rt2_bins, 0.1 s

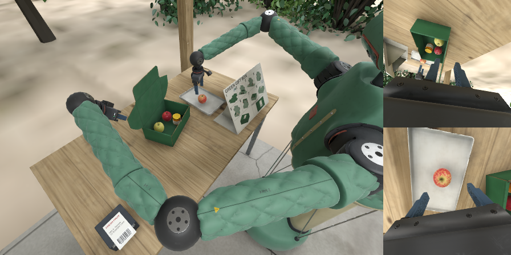R 760 -299 133, -10 0 -100, 0 100 0, 93. L 966 232 282, -4 -59 -81, 100 -2 -3, 35. Base. Camera 451 651 843, 24 -62 -74, -94 -35 -1

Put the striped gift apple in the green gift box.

0 125 125 122 129 127 128 39 128 128 128 128 128 128 175 128 128 128
